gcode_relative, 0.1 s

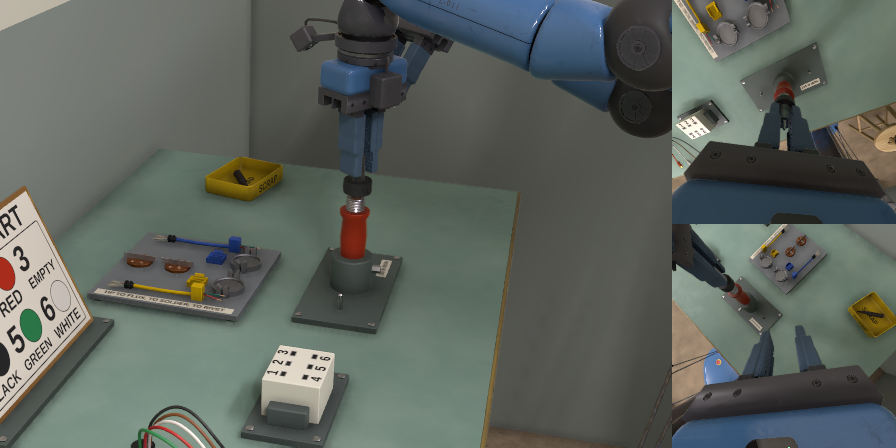R 411 -402 212, 52 26 -82, 46 -89 0, 32. L 491 -234 170, 0 0 -100, -88 -48 0, 16. Base. Camera 816 876 593, -24 -88 -40, -97 24 5

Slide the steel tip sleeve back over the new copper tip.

T2 G91 G1 X-1.0 Y-0.1 Z-5.1 A0.0 B0.0 C0.0 S0.1
